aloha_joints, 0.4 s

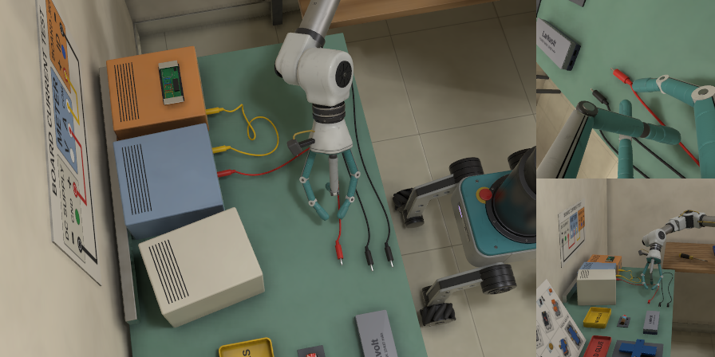R joints 94 39 -99 96 -66 44 -43, 557 90 63, 4 68 -73, -4 -73 -68, 43, tips 0 53 155, 14 8 199, -14 8 200. Torso joints 253. Camera 719 504 1351, -4 -37 -93, -99 15 -2
[1.635, 0.680, -1.723, 1.683, -1.158, 0.764, -0.750, 0.25, 0.000, 0.053, 0.155, 0.014, 0.008, 0.199, -0.014, 0.008, 0.200, 0.253]

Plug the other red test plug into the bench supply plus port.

[1.599, 0.632, -1.705, 1.620, -1.124, 0.797, -0.842, 0.25, 0.000, 0.053, 0.155, 0.014, 0.008, 0.199, -0.014, 0.007, 0.199, 0.253]
